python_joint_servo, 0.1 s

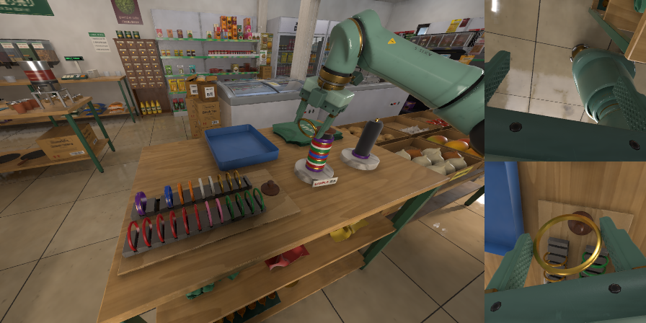R joints 130 59 -88 89 -126 122 61, 578 -366 241, 26 3 -96, -91 -31 -26, 70. L joints 169 68 -129 109 164 -130 83, 433 378 230, -1 0 -100, 0 -100 0, 110. Torso joints 190. Base. Head -20 34. Camera 219 -30 420, 78 -28 -56, -34 -94 0
right.servo_j([2.267, 1.021, -1.535, 1.551, -2.203, 2.138, 1.057])
right.gripper.move(0.070)
left.servo_j([2.945, 1.188, -2.255, 1.906, 2.854, -2.266, 1.456])
left.gripper.move(0.110)
torso.move(0.190)
base.move(0.000, 0.000, 0.000)
head.move(-0.343, 0.591)

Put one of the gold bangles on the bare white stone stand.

right.servo_j([2.378, 1.086, -1.617, 1.564, -2.317, 2.174, 0.871])
right.gripper.move(0.061)
